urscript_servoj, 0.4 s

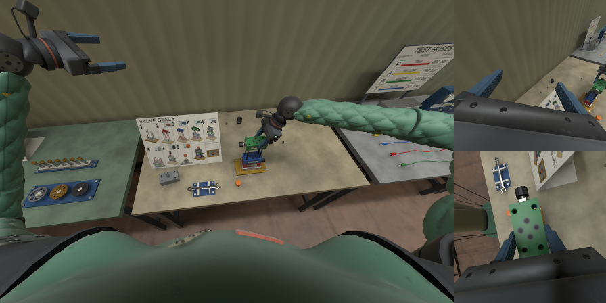R joints 71 57 -90 125 -95 62 -32, 583 -140 239, -6 41 -91, 99 13 0, 54. L joints 12 54 17 136 -106 63 -15, 636 373 598, 80 -52 -30, -60 -72 -34, 110. Torso joints 860. Base. Head 1 55. Camera 134 2 807, 57 1 -82, 2 -100 0
servoj([1.2425, 0.9962, -1.5725, 2.1852, -1.6556, 1.0742, -0.5662]) # right
rq_move(130) # right
servoj([0.2074, 0.9343, 0.2968, 2.3745, -1.8573, 1.0991, -0.2607]) # left
rq_move(0) # left
set_torso([0.860])
set_base([0.000, 0.000, 0.0000])
set_head([0.0156, 0.9622])

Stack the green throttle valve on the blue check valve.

servoj([1.2291, 0.9964, -1.5774, 2.1767, -1.6669, 1.0656, -0.5725]) # right
rq_move(154) # right
set_base([0.000, 0.000, -0.0002])
